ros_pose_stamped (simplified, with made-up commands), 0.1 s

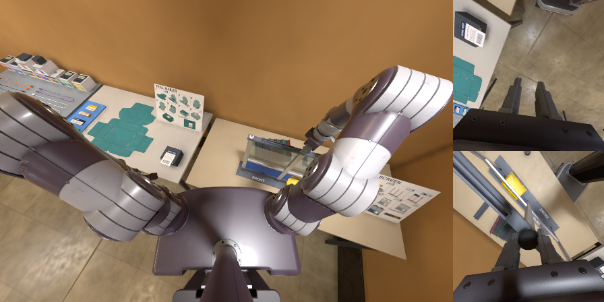R 341 -372 1215, 0 1 -100, -64 77 1, 35. L 173 383 1183, 3 22 -98, -100 -1 -4, 28. Base. Head 0 62. Camera 6 1 1831, 47 0 -88, 0 -100 0
right_pose: {position: {x: 0.3411, y: -0.3722, z: 1.2147}, orientation: {x: -0.340, y: 0.940, z: 0.004, w: 0.002}}
right_gripper: {position: 0.0345}
left_pose: {position: {x: 0.1725, y: 0.3828, z: 1.1827}, orientation: {x: -0.708, y: 0.697, z: 0.066, w: 0.090}}
left_gripper: {position: 0.0280}
base: {forward: 0.0000, left: 0.0000, turn_left: 0.000}
head: {pan: -0.001, tilt: 1.081}

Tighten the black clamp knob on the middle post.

right_pose: {position: {x: 0.3403, y: -0.3729, z: 1.2151}, orientation: {x: -0.107, y: 0.994, z: 0.004, w: -0.002}}
right_gripper: {position: 0.0287}
left_pose: {position: {x: 0.1722, y: 0.3826, z: 1.1828}, orientation: {x: -0.708, y: 0.697, z: 0.066, w: 0.090}}
base: {forward: 0.0000, left: -0.0001, turn_left: 0.000}
head: {pan: 0.001, tilt: 1.079}
